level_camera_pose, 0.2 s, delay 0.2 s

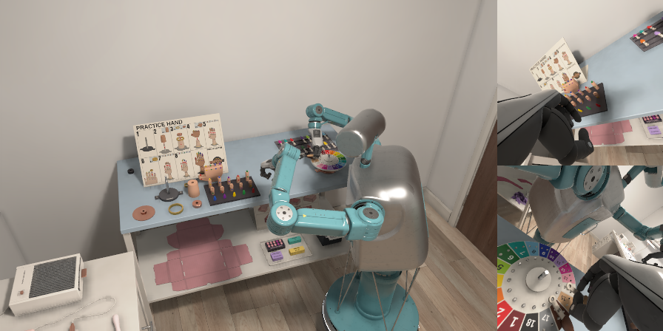R 308 1131 1656, -6 100 -1, 1 -1 -100, 0, tips 17 35 106, 19 54 108, 6 44 68. L 70 1055 1362, 0 100 0, 72 0 -69, 7, tips 18 -31 106, 18 -63 108, 6 -44 74. Base. Camera 1221, -1 58 81, 100 2 0
R577783664494600499501499400000t500500500i500500500m500500500 L517764591500600500572500431007t500500500i500500500m500500500 B500500500

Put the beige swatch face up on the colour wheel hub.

R577789664494600499506499400000t500502499i500497499 Lt500500501
